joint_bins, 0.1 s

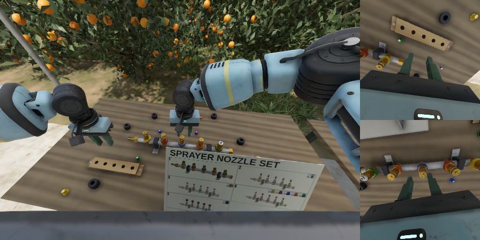R joints 126 8 -121 89 111 -63 71, 480 -17 143, 0 0 -100, 0 100 0, 36. L joints 110 63 -96 118 89 -86 55, 418 298 166, 1 0 -100, 1 100 0, 34. Torso joints 470. Base. Camera 151 1 571, 69 0 -72, 0 -100 0

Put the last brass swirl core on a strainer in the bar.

132 139 125 139 126 130 126 83 128 128 128 128 128 128 128 78 128 128 128 128
